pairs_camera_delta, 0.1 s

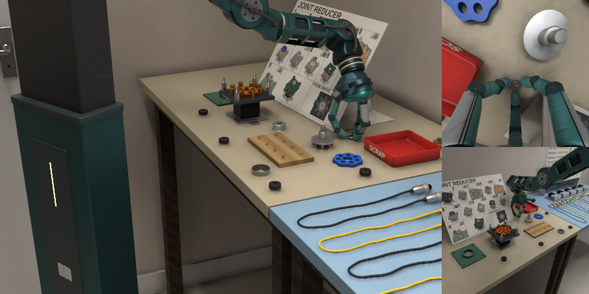R 326 -34 1680, 3 93 37, -40 -33 85, 22, tips 0 -19 152, 18 10 152, -17 10 152. Base. Camera 1477, -3 -93 -38

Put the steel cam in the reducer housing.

position x=+0 y=+0 z=+0 grip=-8 thumb thumb_x=+0 thumb_y=+5 thumb_z=+0 index index_x=-4 index_y=-2 index_z=+0 middle middle_x=+4 middle_y=-2 middle_z=+0 | base forward=+0 left=+0 turn_left=+0.0
